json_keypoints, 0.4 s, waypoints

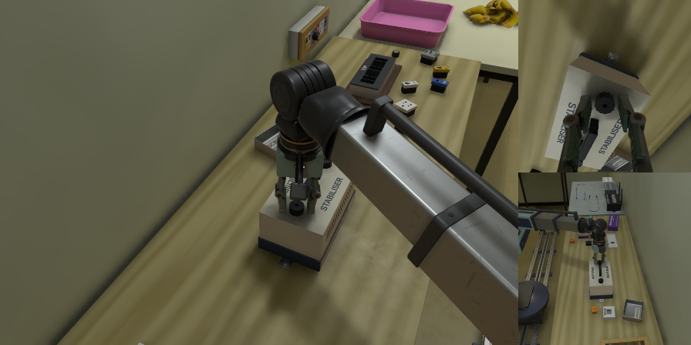R 671 -357 125, 0 0 -100, 91 42 0, 37. Camera 488 101 639, 37 -65 -67, -88 -47 -3
{"arm": {"points": [671.1, -356.5, 245.5, 645.3, -368.6, 125.5, 696.6, -344.5, 125.5]}}

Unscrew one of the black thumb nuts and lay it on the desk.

{"arm": {"points": [671.2, -356.6, 245.5, 647.4, -340.9, 125.6, 694.6, -372.2, 125.5]}}
